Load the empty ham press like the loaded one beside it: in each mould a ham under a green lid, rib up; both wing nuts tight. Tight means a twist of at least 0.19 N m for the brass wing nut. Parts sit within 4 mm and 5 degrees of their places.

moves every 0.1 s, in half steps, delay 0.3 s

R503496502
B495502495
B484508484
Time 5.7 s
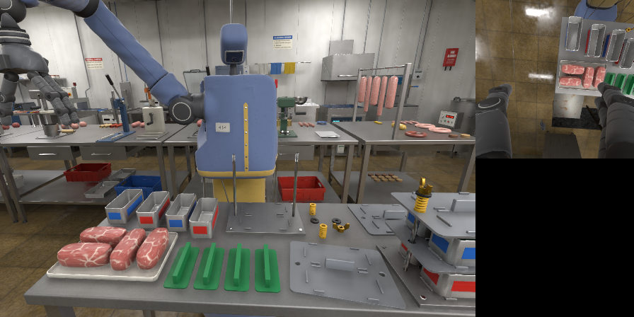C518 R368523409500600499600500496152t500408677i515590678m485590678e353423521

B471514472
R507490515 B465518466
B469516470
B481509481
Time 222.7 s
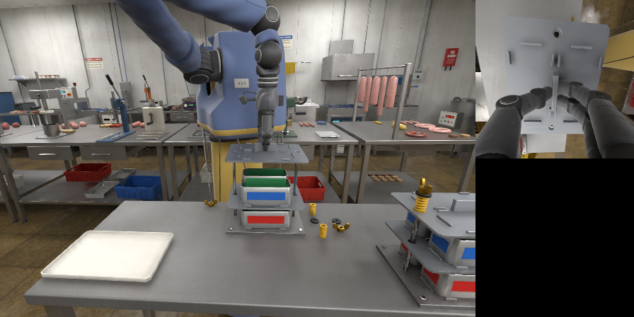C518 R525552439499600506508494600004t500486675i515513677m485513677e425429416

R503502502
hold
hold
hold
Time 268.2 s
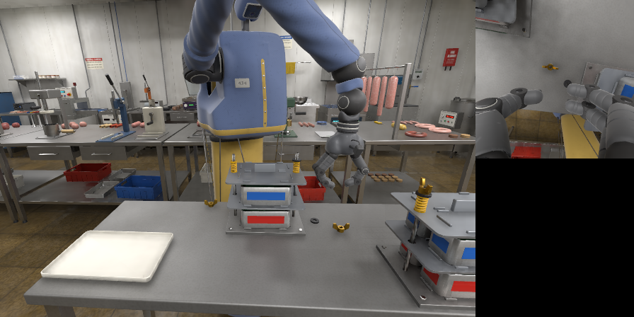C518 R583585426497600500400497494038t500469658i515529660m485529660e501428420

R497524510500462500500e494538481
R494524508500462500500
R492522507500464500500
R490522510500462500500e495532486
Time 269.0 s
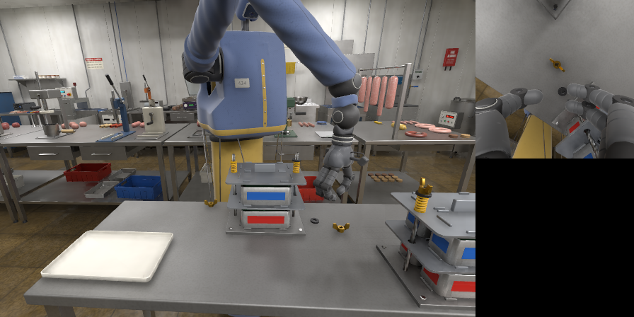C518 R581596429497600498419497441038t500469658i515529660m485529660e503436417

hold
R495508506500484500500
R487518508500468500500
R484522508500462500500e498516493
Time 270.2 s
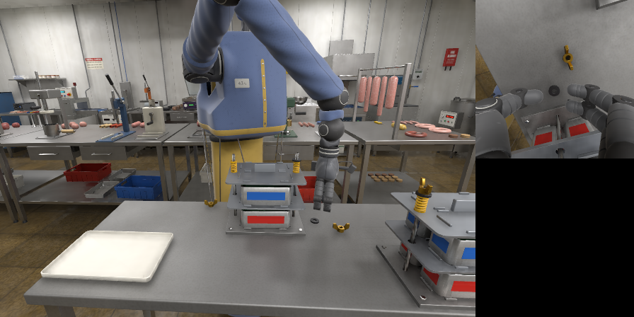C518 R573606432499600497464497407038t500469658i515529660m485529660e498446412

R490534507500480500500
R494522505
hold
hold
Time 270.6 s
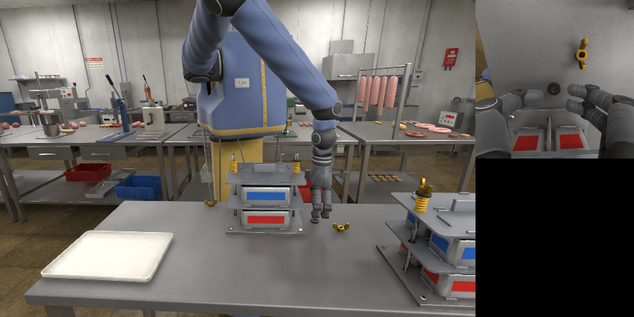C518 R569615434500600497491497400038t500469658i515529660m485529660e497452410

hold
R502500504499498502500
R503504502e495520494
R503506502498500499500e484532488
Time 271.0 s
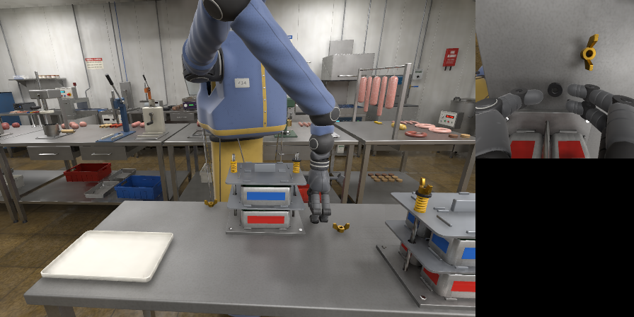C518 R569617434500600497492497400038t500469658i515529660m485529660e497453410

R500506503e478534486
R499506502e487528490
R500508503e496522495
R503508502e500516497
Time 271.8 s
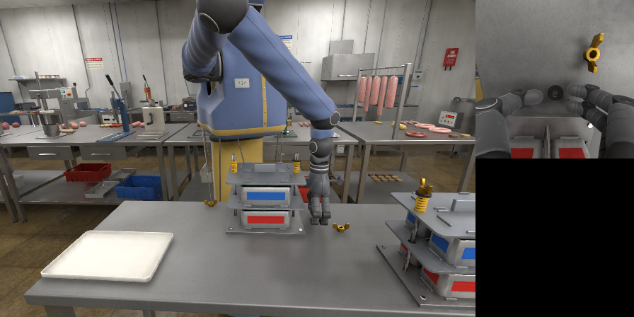C518 R569620434500600496493496400038t500469658i515529660m485529660e495461408

R502508501
R502498501
hold
hold
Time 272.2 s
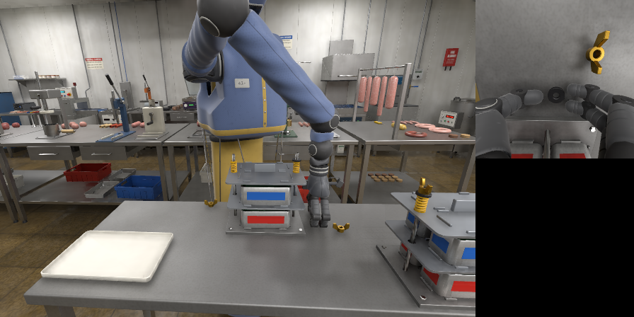C518 R569622434500600496493496400037t500470657i515529660m485529660e495462407

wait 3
Rt500507501i500495500m500495500
hold
Ri500495500m500495500
Ri500495500m500495500
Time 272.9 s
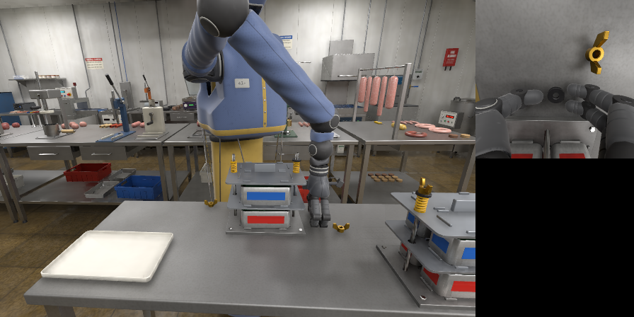C518 R569622434500600496493496400037t500469658i515529660m485529660e495462407

Rt500501500i500495500m500495500
Rt500502500i500495500m500495500
Rt500503500i500495500m500495500
Rt500503500i500495500m500495500
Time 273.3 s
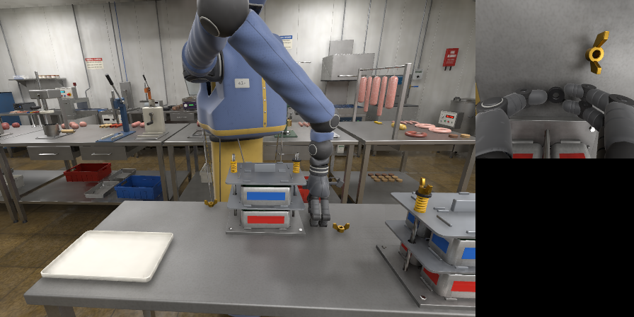C518 R569622434500600496493496400025t500476659i515523660m485524660e495462407

Rt500499500i500495500m500501500
Ri500495500m500500499
Rt500501499i500499499m500499499
Rt500503499i500500499m500497499
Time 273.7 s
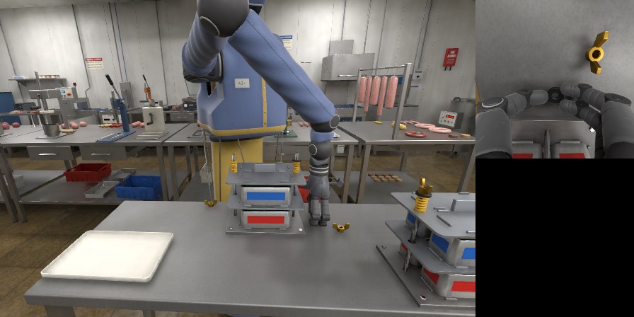C518 R569622434500600496493496400019t500478659i515519660m485519661e495462407

Rt500505498i500499498m500495498
R500500503t500504499m500496499
Ri500498499
hold
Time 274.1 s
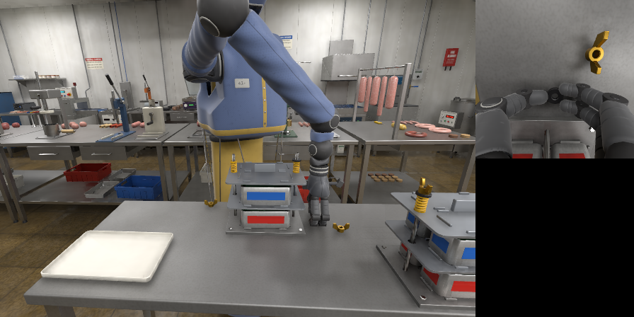C518 R569622434500600496493496400018t500477658i515516660m485520660e495462407

R502500501i500497499m500495498
Rt500504499m500494498
Ri500496498
Rm500494497
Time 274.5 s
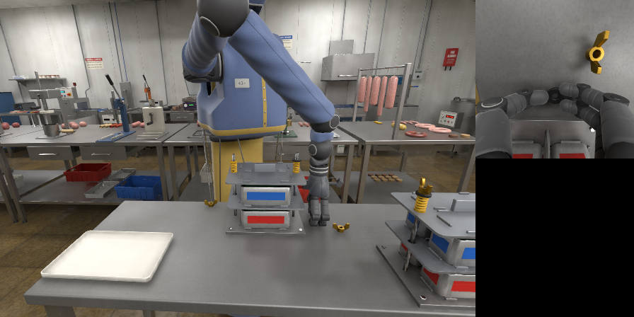C518 R569622434500600496493496400017t500478658i515516660m485519661e495462407

hold
R502490504
R504470508
R508444516t500503499i500498499m500496498
R511420528
R516404539499504502500
R520400544500512503500t500504498
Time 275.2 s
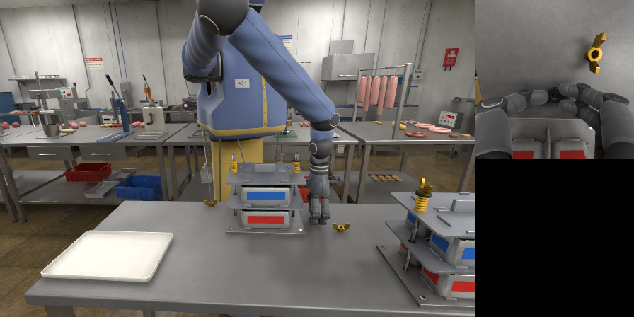C518 R569619434500600496493496400017t500478659i515516660m485519660e495460408

R522400548502518501500i500497499m500496498e506436522
R520402550502524501500t500505498e502436521
R516400552502528501500e499440522
R505400551502530501500e487444518
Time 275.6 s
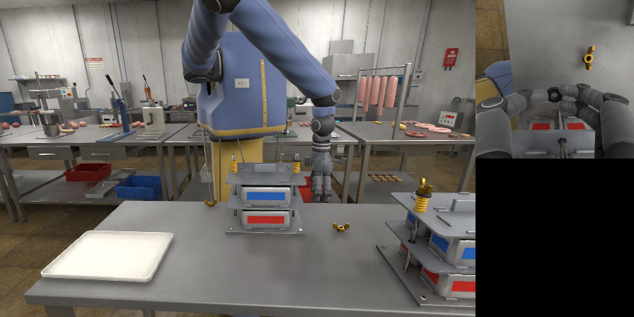C518 R572601441500600495489495401017t500478659i515516660m485518660e495447411

R486404547502532501500t500505497e469444515
R461410539503534500500e446446510
R436422530503536500500
R414440516503536500500
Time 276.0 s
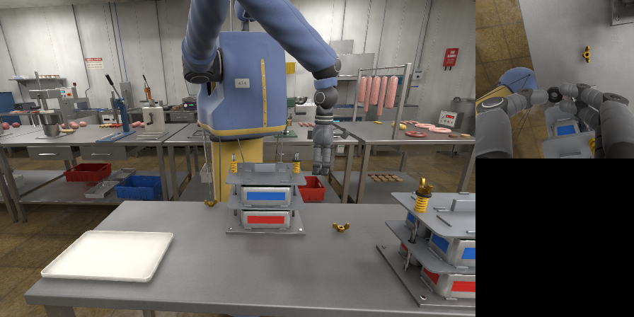C518 R574580452499600496470496405017t500478659i515516660m485518660e495433416

R401460506503536502500
R394472496503536502500e386488493
R394480492502534501500e381492496
R393484490502534501500e374496499
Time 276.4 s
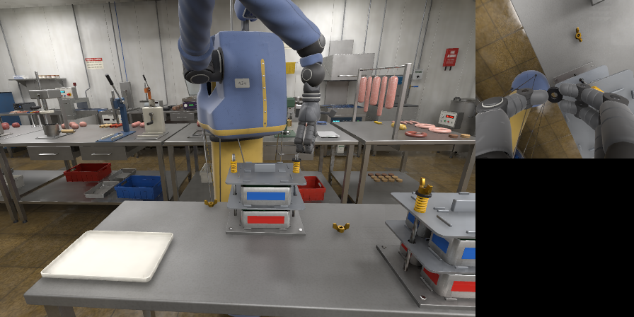C518 R559563458500600497445498417017t500478659i515516660m485518660e474422417

R392484488502534501500e368498504
R393482483502532501500e364500512
R394482482502528501500e361504519
R396482476502524501500e358506527
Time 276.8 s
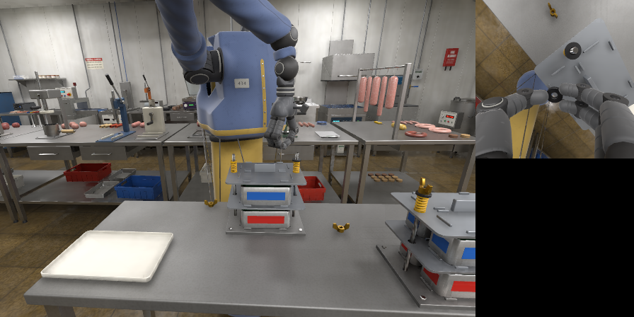C518 R539559456499600499427499431017t500478659i515516660m485518660e454420417

R399484472502520501500e359512533
R405488470499512502500e371518534
R417498474499506502500e393522530
R443512480
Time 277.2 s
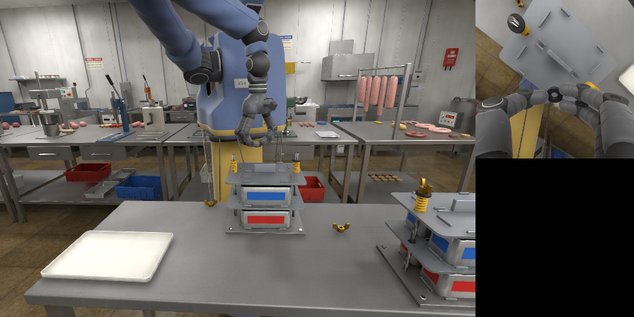C518 R513556450500600500414500450017t500478659i515516660m485518660e417421423

R468518489
R490512497
Rt500503498i500498499m500497499
hold
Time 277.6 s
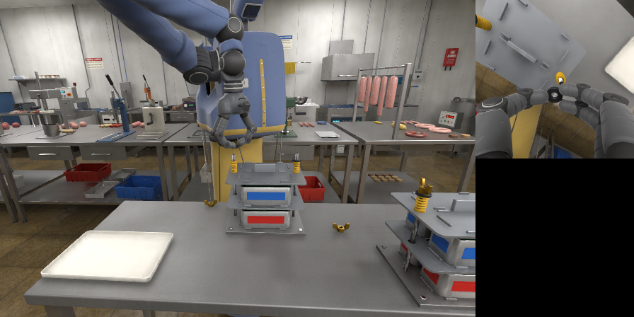C518 R497557445501600500412501453017t500478659i515516660m485518660e401425427

hold
R505498494
R509500484
R511502481
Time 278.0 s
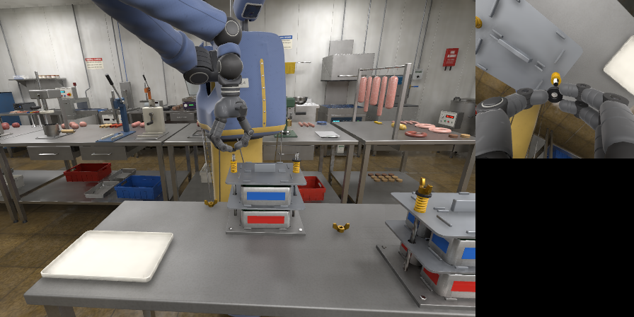C518 R497558444500600500412500453017t500478659i515516660m485518660e401426427

R511504486
R508502493
hold
hold
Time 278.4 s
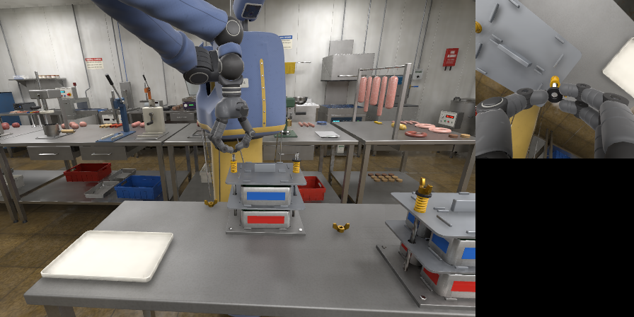C518 R498558441500600500412500453017t500478659i515516660m485518660e402426426

hold
hold
R500500503
R499502504
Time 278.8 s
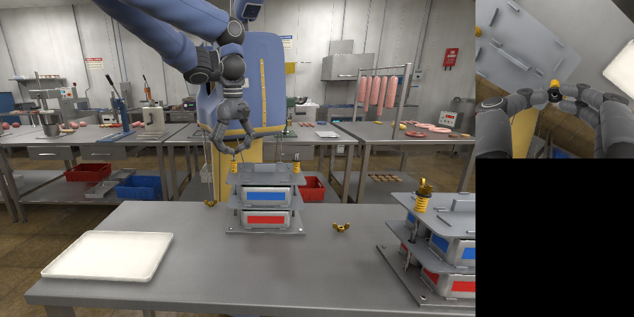C518 R499559440500600500412500453017t500478659i515516660m485518660e403427425

R501504506
R500504507
R501506506
R502506504
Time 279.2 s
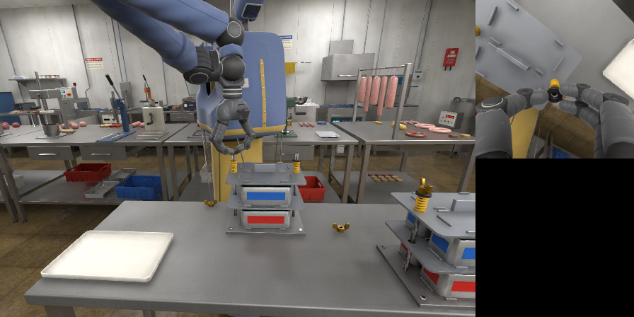C518 R498559440500600500412500453017t500478659i515516660m485518660e403427425

R502508504
R500510503
R500510503
R500508503
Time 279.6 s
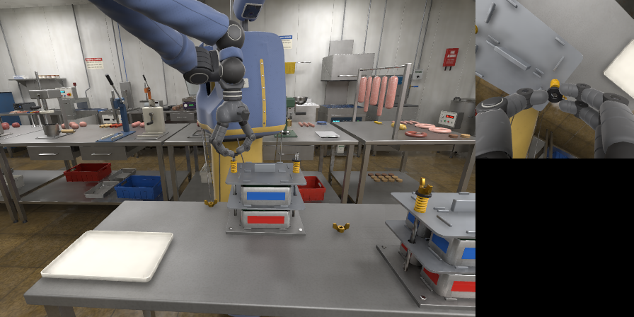C518 R498561441500600500412500453017t500478659i515516660m485518660e403428424

R502508504
R502510504
R502510504
R500508503
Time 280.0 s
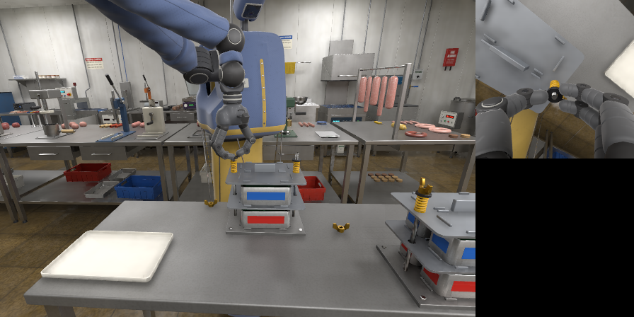C518 R498563441500600500412500453017t500478659i515516660m485518660e403430423

R500508503
R502510504
R500496503
hold
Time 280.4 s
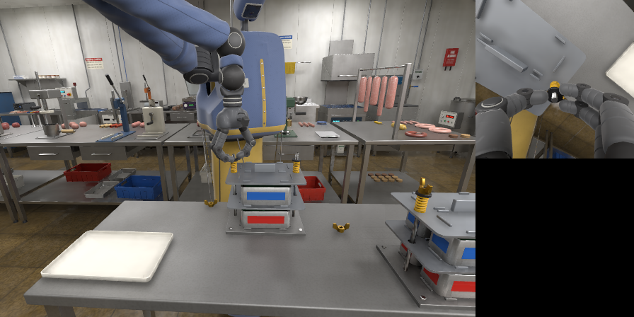C518 R498566441500600500412500453017t500478658i515517660m485519660e404432422

R500496503
hold
hold
hold
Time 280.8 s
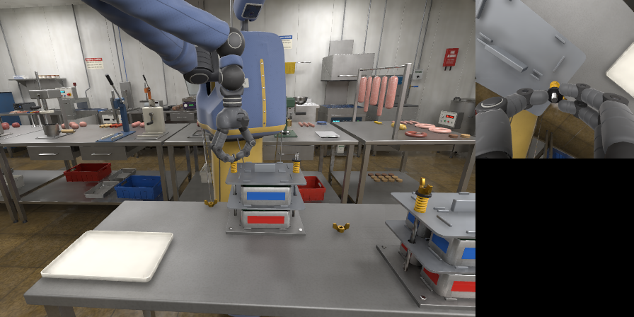C518 R498566441500600500412500453016t500478658i515516660m485517660e404432422

Rt500502501i500499501m500499501
Rt500492510i500509508m500508508
Rt500467521i500539521m500538521
Rt500446519i500563518m500562518
Rt500442507i500561507m500560507
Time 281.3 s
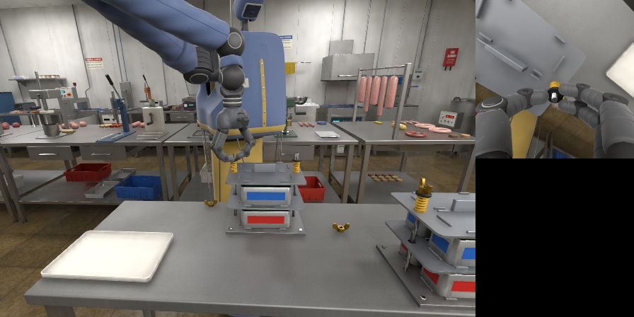C518 R498566441500600500412500453016t500478659i515516661m485517661e404432422

Rt500466499i500537498m500537498
Rt500485497i500516497m500516497
Rt500494498
Ri500502499m500502499
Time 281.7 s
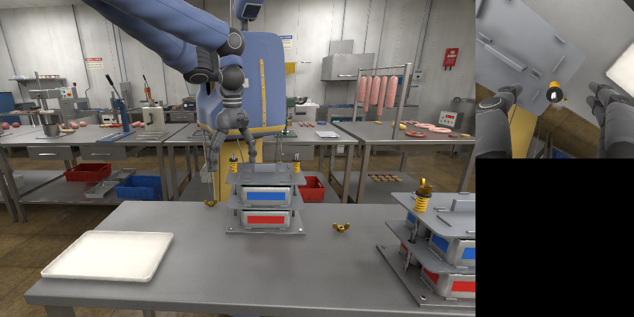C518 R498566441500600500412500453147t500415679i515585679m485585680e404432422

Rt500495499
Rt500499500m500499500
R506482499500504500500t500510500i500491500m500491500
R514458495500510500500t500512500i500488500m500488500
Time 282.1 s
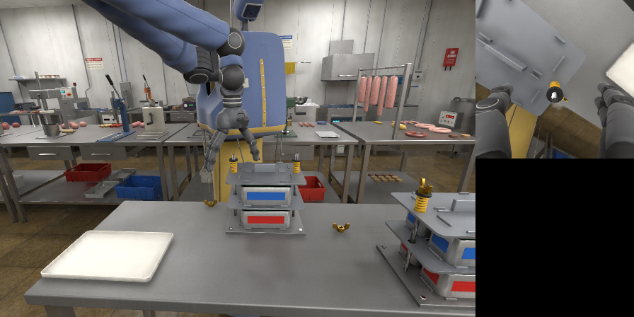C518 R498566441500600500412500453152t500410677i515590678m485590678e404432422

R532444484500520500500t500510499i500488500m500489500
R555444469499530502500t500508499i500489500m500489500e533464502
R573458459499536502500t500507500i500489500m500489500e553470492
R578472455500538500500t500506500i500489500m500489500e558484486
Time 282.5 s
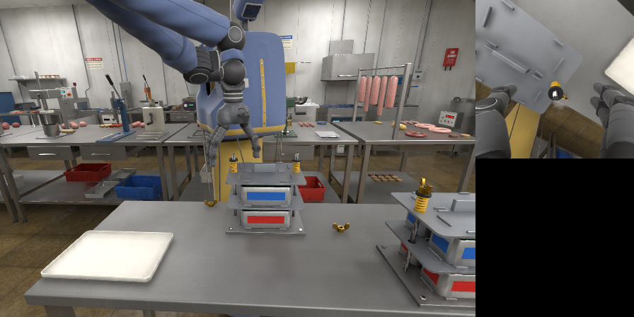C518 R501559439500600500408500460136t500420677i515578678m485578678e404428424

R575486459500538500500t500506500i500489500m500489500e556496482
R571492461498538499500t500507500i500488500m500489500
R569498467498538499500t500508500i500488500m500489500
R570502469498540499500t500508500i500488500m500489500
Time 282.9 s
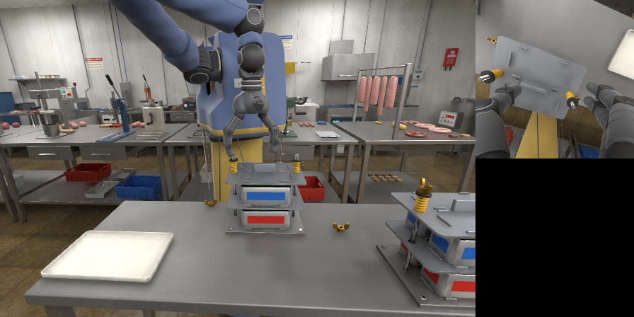C518 R516553430499600501401499487114t500428677i515565678m485565678e418423421

R569506474498540499500t500509500i500488500m500489500
R569508477497538500500t500509500i500488500m500488500e560514480
R568512478497538500500t500509500i500488500m500488500e561514481
R567514480498538499500t500509500i500488500m500488500e557518483
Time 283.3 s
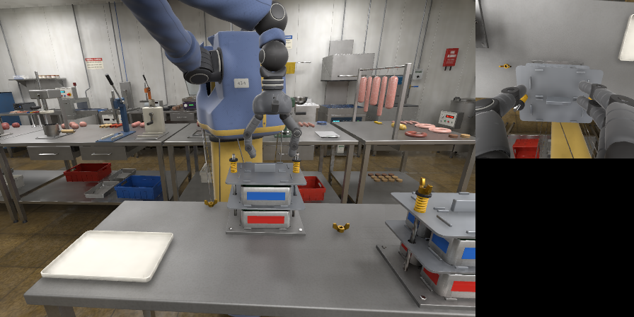C518 R529553423500600501401500512093t500437677i515552678m485553678e428424418

R563516482498538499500t500509500i500488500m500488500
R562516484498538499500t500511500i500488500m500487500
R564520488498538499500t500512500i500494500m500494500
R564524490498538499500t500512500i500495500m500494500
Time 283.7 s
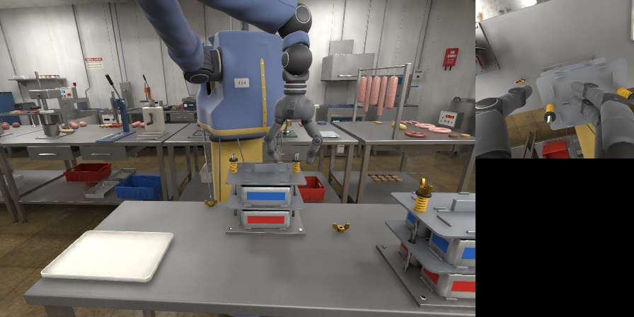C518 R545557417499600501410499543064t500449677i515536678m485537678e445428413

R565524493498538499500t500513500
R565526496498538499500t500505500i500499500m500498500
R562530501497538500500t500503499i500496499m500495499e564534490
R561534505499538502500t500505500i500499500m500499500e562536491
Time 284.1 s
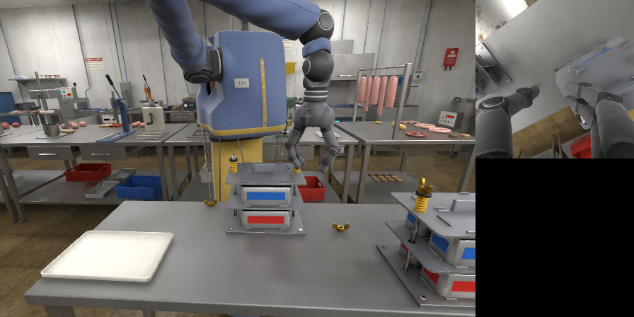C518 R558562414500600501425499567041t500464677i515528678m485528678e458435410

R560538510500538500500t500504499i500498499m500498499e559542491
R559544514498538499500t500506498i500497499m500497499
R554550515498538499500t500501500i500499500m500500499
R548558516498540499500t500501501i500502501m500502501
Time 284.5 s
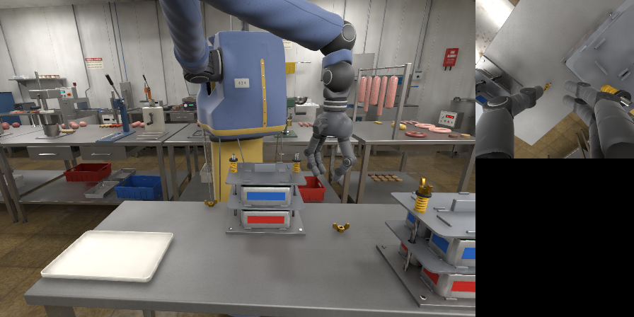C518 R569568414499600501444499583034t500469677i515526678m485526678e468440408

R539568514498538499500t500500501
R533576512498538499500
R526586509498538499500e533572492
R520592507497536500500
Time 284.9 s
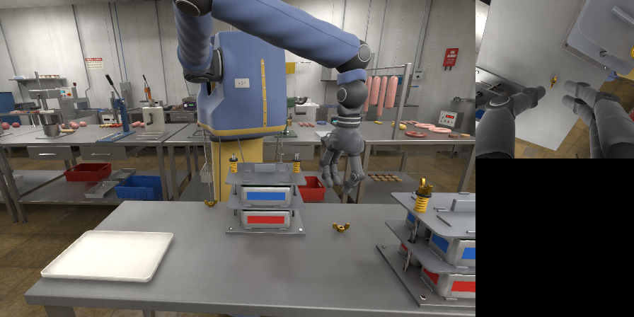C518 R580580417500600501470499595031t500472677i515525678m485526678e480451407

R511584506497530500500
R505568506498520499500
R500540503498510499500
R500516503
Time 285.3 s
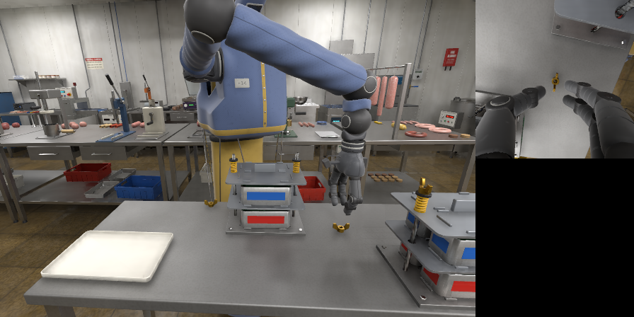C518 R585599418499600500497500600032t500472677i515526678m485527678e488465405

R502500501500502500500
hold
hold
R502510504
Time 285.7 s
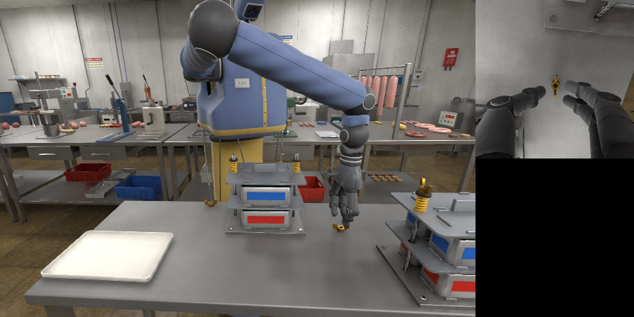C518 R585607418500600500504500600032t500472677i515527678m485527678e490474404

R503530502498502499500
R503540502500504497500
R502538501
R499524502e504516501
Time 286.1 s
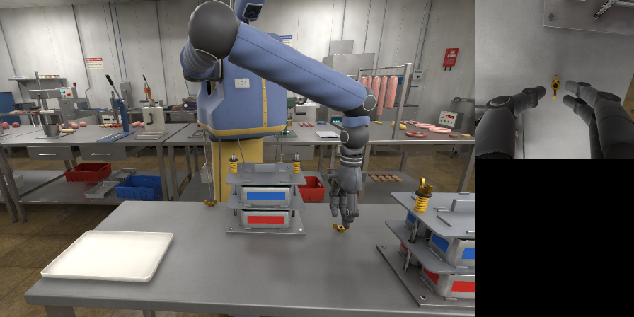C518 R586609418500600500505500600032t500472677i515527678m485527678e490475404

R500510503
hold
hold
hold
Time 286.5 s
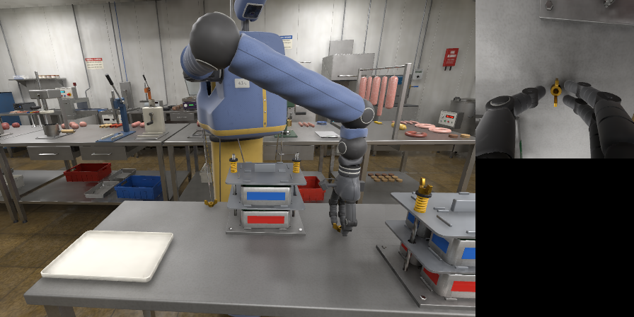C518 R586616418501600500506500600032t500472677i515527678m485527678e490480404

R500500503499500502500
R500504503
R502508504
R502510504
R500498503
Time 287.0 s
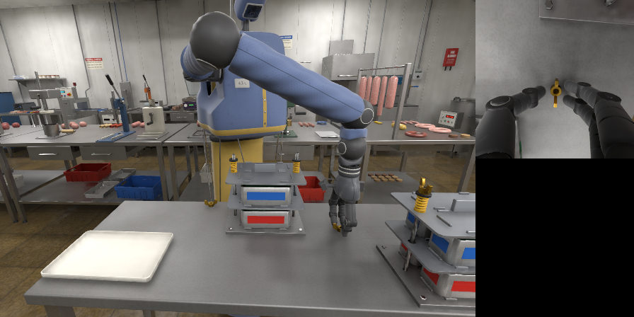C518 R586616418500600500506500600032t500472677i515527678m485527678e491480404

hold
R502498501
hold
hold
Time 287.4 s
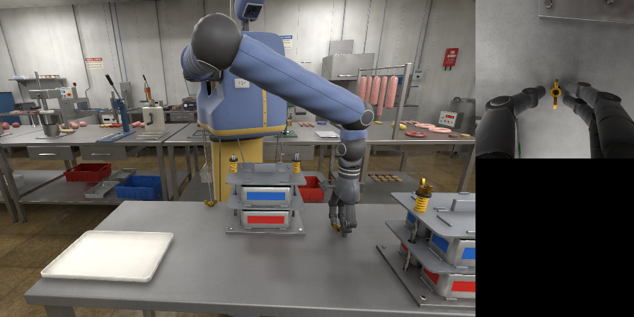C518 R586617418500600500506500600032t500472677i515526678m485526678e491481404

hold
Rt500502500i500498500m500498500
Rt500505500i500495500m500494500
Ri500495500
Rt500505500i500495500m500494500
Rt500505500i500495500m500494500
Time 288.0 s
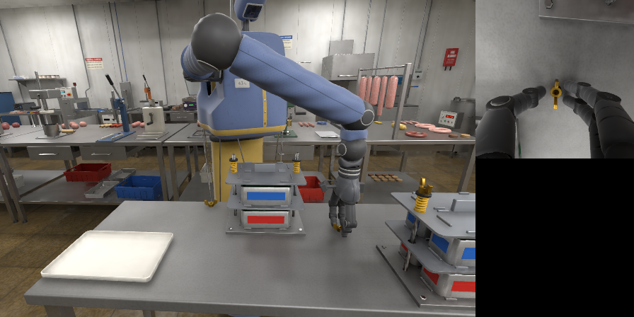C518 R586617418500600500506500600030t500473677i515526678m485526678e491481404

Rt500505500i500495500m500494500
Rt500505500i500494500m500494500
Rt500505500i500494500m500494500
Rt500501500i500499500m500499500
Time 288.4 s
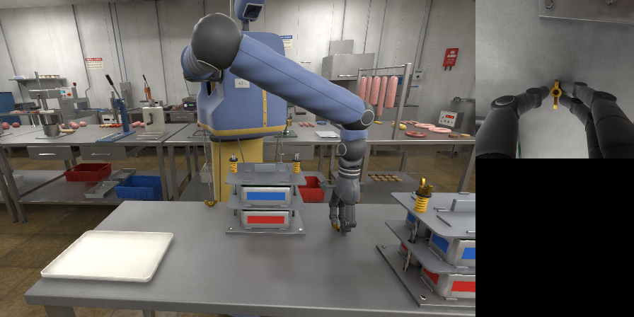C518 R586617418500600500506500600015t500480677i515519678m485517678e491481404

Rt500503498i500498498m500497498
Rt500507497i500496497m500495497
Rt500509496i500494497m500493497
Rt500508497m500494498
hold
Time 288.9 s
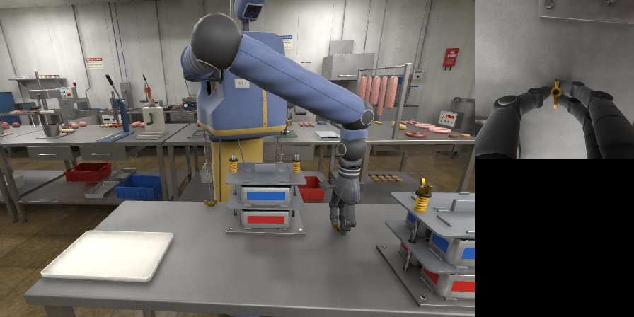C518 R586617418500600500506500600012t500481677i515517679m485516679e491480404

hold
R499474504
R497448508
R490424510
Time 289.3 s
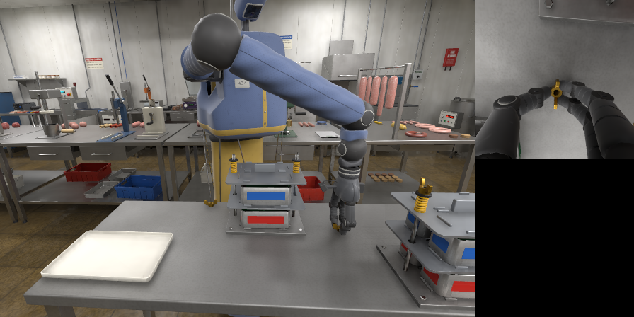C518 R586617418500600500506500600011t500482676i515516677m485515678e491481404

R479414515
R471406519e466440499
R469404522e462432501
R469402522
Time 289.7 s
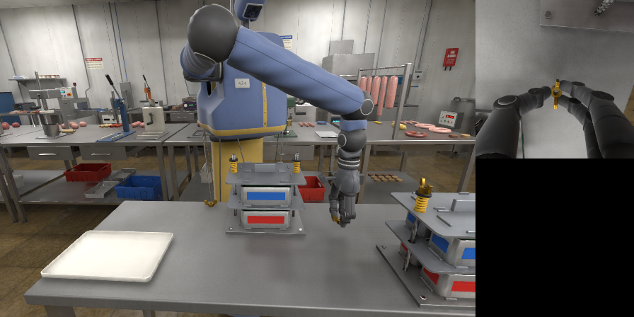C518 R585608419500600500506500600011t500482676i515516677m485515678e488475404

R471402523
R472400521
R473400520e463438510
R472404521e463438513
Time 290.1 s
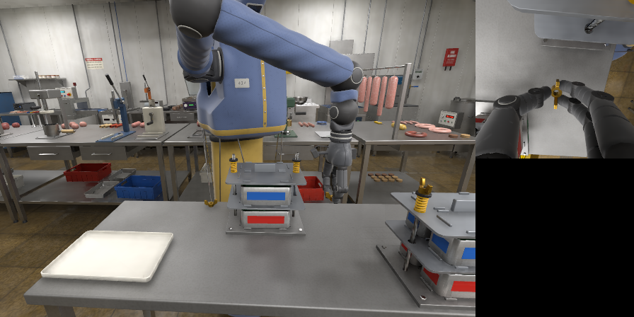C518 R577586424501600499506501600011t500482676i515516677m485515678e477458404

R467406525e462440514
R457412531e453448513
R452420534e449448515
R452442534e456436522
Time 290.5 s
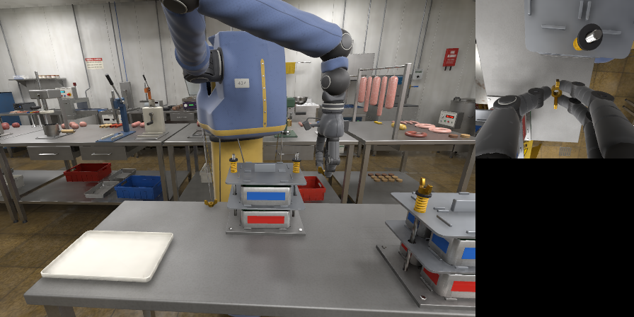C518 R571568427501600499506501600010t500482676i515516677m485515678e471447406

R459464529e466442522
R469490522e477476511
R482508514503502502500e486504499
R494512508
